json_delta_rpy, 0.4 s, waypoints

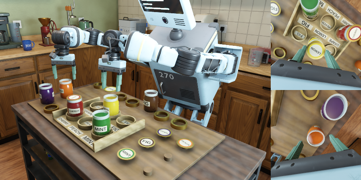R 511 -448 129, 1 0 -100, 55 -83 0, 90. L 538 -89 161, 14 3 -99, 16 -99 0, 62. Base. Camera 1220 548 516, -75 -55 -37, -60 80 1

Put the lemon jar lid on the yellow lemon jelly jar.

{"right": {"position": {"x": -0.8, "y": 0.3, "z": -50.3}, "rotation": {"roll": 0.1, "pitch": -0.1, "yaw": -0.1}}, "left": {"position": {"x": 1.2, "y": -0.4, "z": -28.4}, "rotation": {"roll": 0.0, "pitch": 0.0, "yaw": 0.1}, "grip": 0.49}, "base": {"forward": -0.1, "left": -0.1, "turn_left": 0.0}}
